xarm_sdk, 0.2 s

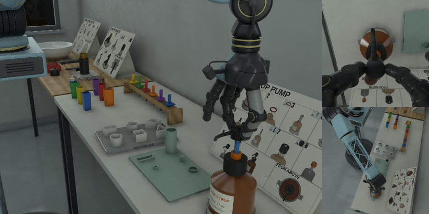R 517 -681 257, -1 -2 -100, 7 100 -2, 30, tips 0 -28 175, 30 95 176, 0 25 177, -30 95 176. Camera 40 -1246 576, 41 84 -36, 90 -44 0
arm.set_servo_cartesian([516.9, -680.9, 256.6, -178.8, -0.5, 176.3])
arm.set_gripper_position(169)
arm.move_thumb(0.0, -28.5, 174.9)
arm.move_index(30.3, 95.0, 175.9)
arm.move_middle(0.0, 25.2, 177.1)
arm.move_ring(-30.3, 95.3, 176.0)

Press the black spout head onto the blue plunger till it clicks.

arm.set_servo_cartesian([517.4, -680.3, 248.3, -178.8, -0.5, 176.3])
arm.set_gripper_position(87)
arm.move_thumb(0.0, -1.9, 164.1)
arm.move_index(30.3, 94.7, 176.0)
arm.move_middle(0.0, -15.6, 157.2)
arm.move_ring(-30.3, 96.0, 175.8)
